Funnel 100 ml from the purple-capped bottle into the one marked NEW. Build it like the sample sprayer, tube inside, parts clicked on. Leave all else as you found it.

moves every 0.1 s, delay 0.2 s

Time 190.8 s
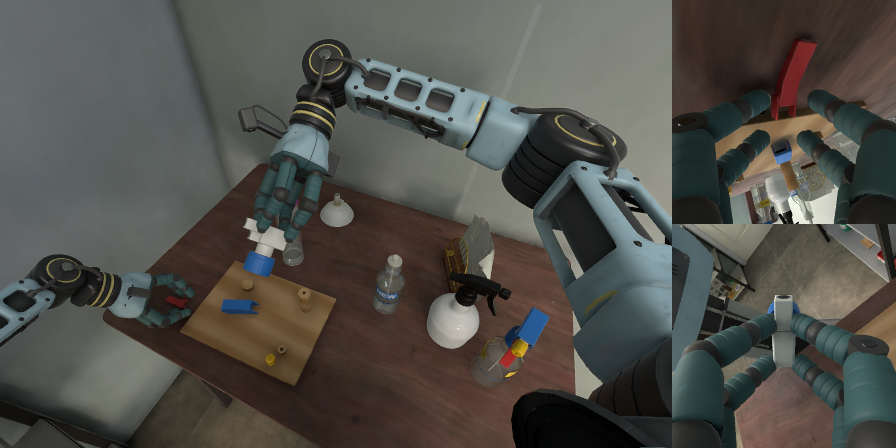C547 R479578318468556423453561564006t519489630i519511630m481513630r481487630e563556322 L418653332555579527504465594026t518525631i519482629m481480631r481519631e392579247 E477547

Ri502461470m502456459r502544460 Li500493503
Ri502461470m502456459r502544460 Li500492503
Ri502461470m502456459r502544460 Li500492503
Ri502461471m502456460r502544461 Li500491502
Ri502461471m502456460r502544461 Li500490502
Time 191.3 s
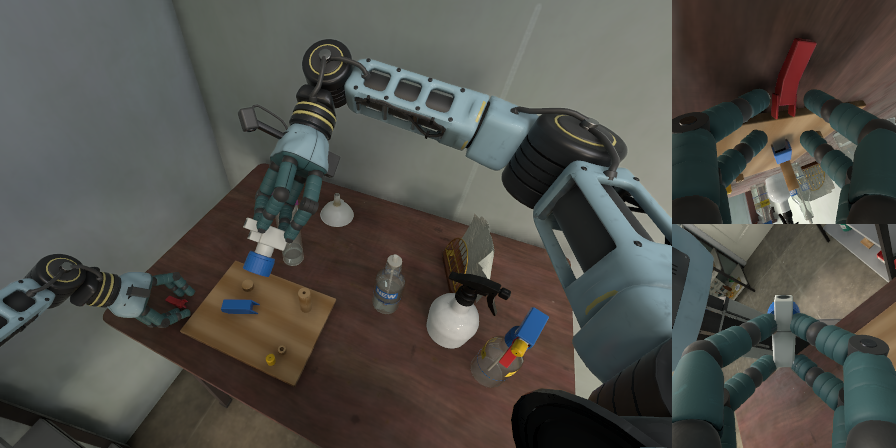C547 R479578318468556423453561564006t519489630i519511630m481513630r481487630e563556322 L417653332555579527504465594023t518522631i519482630m481479631r481521631e392579247 E477547

Ri502461470m502456459r502544460
Ri502461470m502456459r502544460 L501501498498502501500i500489502
Ri502461470m502456459r502544460 L501501499495505503500i500488503
Ri502461471m502456460r502544461 L502502499491510506500
Ri502461471m502456460r502544461 L503503500488515510500i500488503
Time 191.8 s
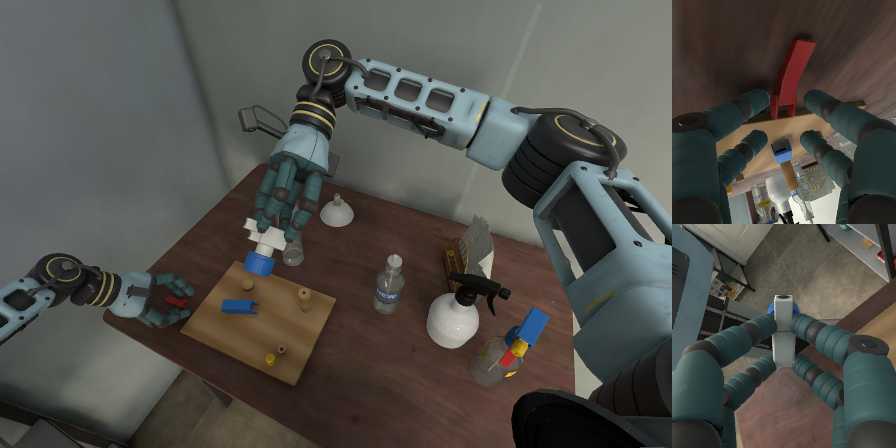C547 R479578318468556423453561564006t519489630i519511630m481513630r481487630e563556322 L417653332555579526505466594024t518522631i519481630m481479631r481521631e392579247 E477547

Ri502461470m502456459r502544460 L503503501486517512500i500487502
Ri502461470m502456459r502544460 L503503501486517512500
Ri502461470m502456459r502544460 L502503501487514510500i500487502e575502547
Ri502461470m502456459r502544460 L502502497491511507500e573503539
Ri502461470m502456459r502544460 L503501495494506504500i500489502
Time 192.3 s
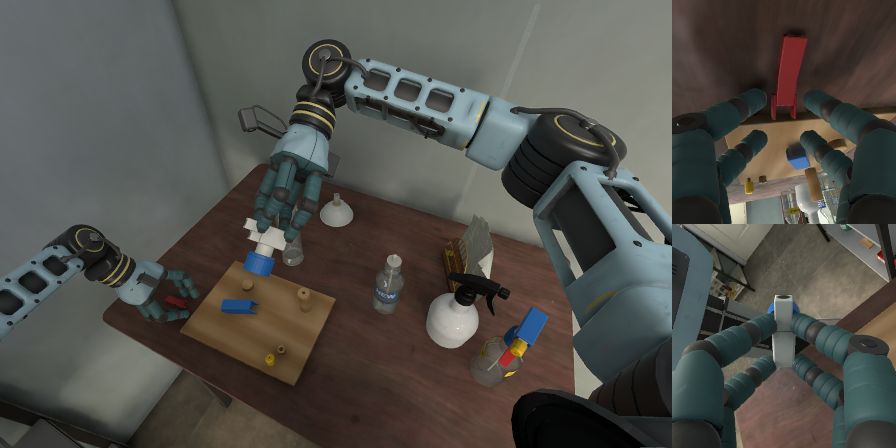C547 R479578318468556423453561564006t519489630i519511630m481513630r481487630e563556322 L418654333547588502527483595027t518522631i519479631m481479631r481521631e403577259 E477547

Ri502461470m502456459r502544460 Li500491502
Ri502461471m502456460r502544460 Li500492502
Ri502461471m502456460r502544460 Li500494502
Ri502461471m502456460r502544460
Ri502461471m502456460r502544460 Li500495501
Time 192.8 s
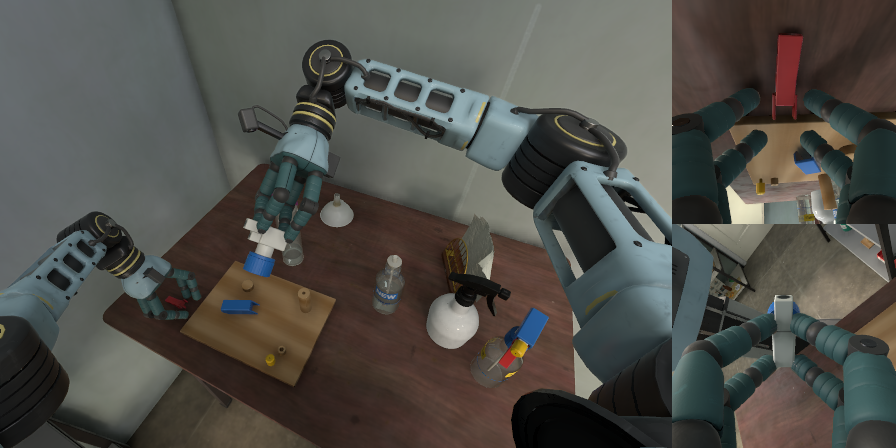C547 R479578317468556423453561564006t519489630i519511630m481513630r481487630e563556322 L418654332543590493534491594031t518522631i519474632m481479631r481521631e421578269 E477547

Ri502461471m502456460r502544460 Li500496501
Ri502461471m502456460r502544460 Lt500495500i500504500m500505500r500495500
Ri502461471m502456460r502544460 Li500506499
Ri502461471m502456460r502544460 Li500507499r500495500
Ri502461471m502456460r502544460 Lt500495500i500507499m500505500r500495500
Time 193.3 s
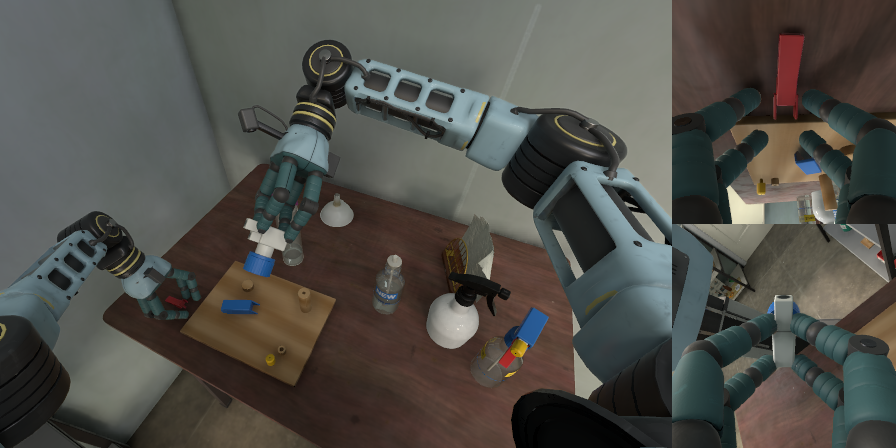C547 R479578318468556423453561564006t519489630i519511630m481513630r481487630e563556322 L418654332542590492534492594027t518519631i519475632m481481631r481520631e422578269 E477547

Ri502461471m502456460r502544460 Li500506500m500504500r500495500
Ri502461471m502456460r502544460 Lt500495500i500505500m500505500r500495500
Ri502461471m502456460r502544460 Lt500495500i500505500m500505500r500495500
Ri502461471m502456460r502544460 Lt500501500i500501500m500505500r500495500
Ri502461471m502456460r502544460 Lt500501500m500505500r500495500
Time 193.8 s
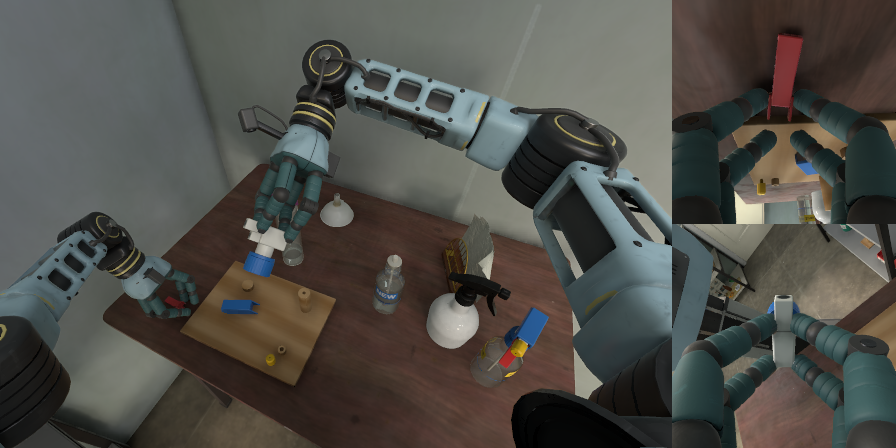C547 R479578318468556423453561564006t519489630i519511630m481513630r481487630e563556322 L418654332542590492534492594015t518513631i519482631m481487631r481512631e422578269 E477547

Ri502461471m502456460r502544460 Lm500505500r500495500
Ri502461471m502456460r502544460 Lm500505500r500495500
Ri502461471m502456460r502544460 Lt500493497i500511496m500508496r500492496
Ri502461471m502456460r502544460 Lt500481491i500529486m500525484r500475484
Ri502461471m502456460r502544460 Lt500471482i500542471m500538468r500462467
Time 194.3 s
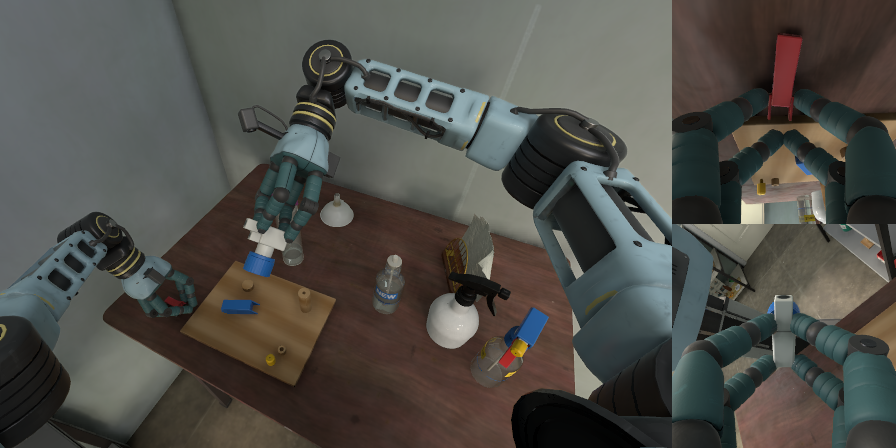C547 R479578318468556423453561564006t519489630i519511630m481513630r481487630e563556322 L418654332542590492534492594016t518514631i519482631m481493631r481507631e422578269 E477547

Ri502461471m502456460r502544460 L501499497t500476486i500537477m500533474r500467474
Ri502461471m502456460r502544460 Li500538476m500533474r500467474
Ri502461471m502456460r502544460 Lt500482491i500532482m500527481r500473481
Ri502461471m502456460r502544460 Lt500488495i500524489m500519488r500480488
Ri502461471m502456460r502544460
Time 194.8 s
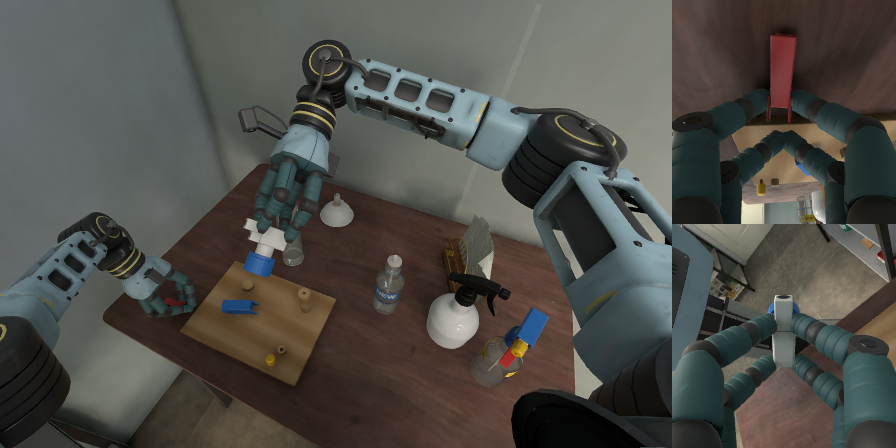C547 R479578317468556423453561564006t519489630i519511630m481513630r481487630e563556322 L419654332543590493534492594010t518511629i519484631m481495630r481504630e422578269 E477547

Ri502461471m502456460r502544460
Ri502461471m502456460r502544460
Ri502461471m502456460r502544460 L500494498e482497494
Ri502461471m502456460r502544460 L501485497
Ri502461471m502456460r502544460 L503473495
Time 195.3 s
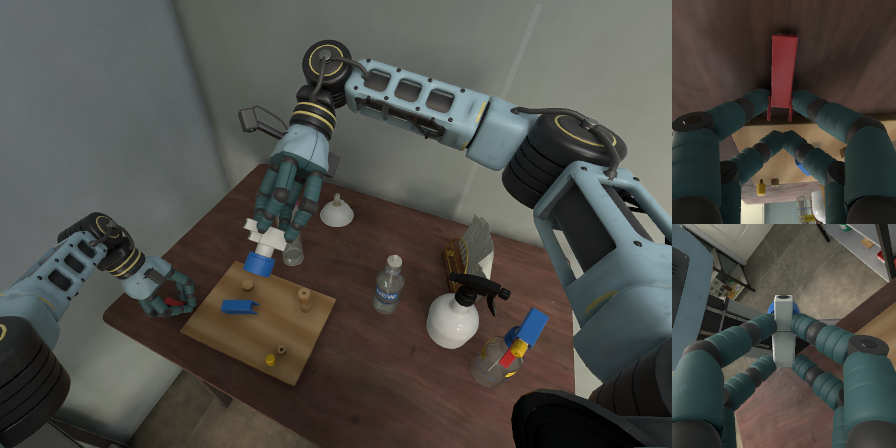C547 R479578318468556423453561564006t519489630i519511630m481513630r481487630e563556322 L419654332543590493534492594011t518511630i519484631m481494630r481505630e422578269 E477547

Ri502461471m502456460r502544460 L508461489t500486494i500525488m500522487r500479487
Ri503461471m502456460r502544460 L512454486t500482492i500530484m500526483r500474483
Ri503461471m502456460r502544460 L513455485t500479489i500535479m500530478r500470478
Ri503461471m502456460r502544460 L512464488t500476486i500538475m500534474r500467473
Ri503461471m502456460r502544460 L508477492t500474484i500541470m500537469r500464469
